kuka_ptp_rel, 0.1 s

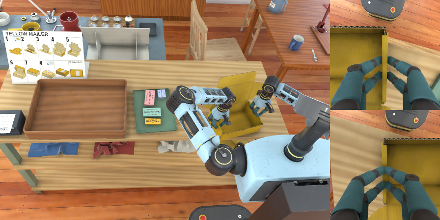R joints 62 29 -66 91 -116 99 131, 496 -119 92, 1 -2 -100, -24 97 -2, 0, tips 19 -6 130, 19 5 130, -19 6 131, -19 -6 131. L joints 101 30 -120 103 -86 64 173, 443 110 70, 0 1 -100, -23 97 1, 4, tips 19 9 131, 19 -11 131, -19 -11 131, -19 9 131. Torso joints 700. Base. Camera -372 525 1275, 60 -10 -79, -7 -99 7

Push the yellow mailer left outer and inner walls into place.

R: PTP_REL {A1 0.25, A2 0.22, A3 0.31, A4 0.92, A5 0.28, A6 0.67, A7 0.82}
L: PTP_REL {A1 0.29, A2 0.10, A3 0.15, A4 0.23, A5 0.18, A6 0.24, A7 0.05}
L: GRIP(0.0)
L: SET_index({index_x 0.0, index_y 1.2, index_z -1.1})
L: SET_middle({middle_x 0.0, middle_y 0.7, middle_z -0.9})
